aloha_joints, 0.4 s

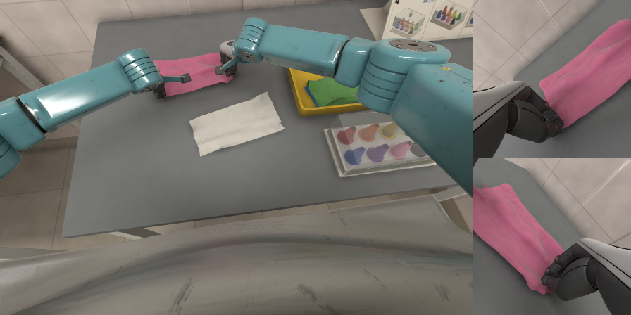R joints 71 14 -86 58 41 -45 47, 636 -68 14, 3 1 -100, 97 24 3, 0, tips 14 52 120, 22 47 122, 4 52 124. L joints 65 25 -82 80 24 -70 80, 589 142 15, 3 1 -100, -97 -24 -3, 0, tips 13 -44 123, 21 -48 125, 3 -45 124. Torso joints 334. Base. Head -9 66. Camera 118 -9 547, 40 -6 -91, -15 -99 0
[1.132, 0.429, -1.431, 1.393, 0.426, -1.215, 1.401, 0.00, 0.013, -0.044, 0.123, 0.021, -0.048, 0.125, 0.003, -0.045, 0.124, 1.231, 0.239, -1.504, 1.017, 0.720, -0.778, 0.824, 0.00, 0.014, 0.052, 0.120, 0.022, 0.047, 0.122, 0.004, 0.052, 0.124, 0.334, 0.000, 0.000, 0.000, -0.150, 1.149]

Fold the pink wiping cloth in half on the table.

[1.141, 0.436, -1.424, 1.415, 0.436, -1.234, 1.395, 0.00, 0.019, -0.073, 0.108, 0.019, -0.029, 0.115, 0.005, -0.037, 0.119, 1.240, 0.249, -1.498, 1.042, 0.725, -0.799, 0.826, 0.00, 0.019, 0.067, 0.111, 0.020, 0.036, 0.116, 0.004, 0.044, 0.120, 0.334, 0.000, 0.000, 0.000, -0.151, 1.149]
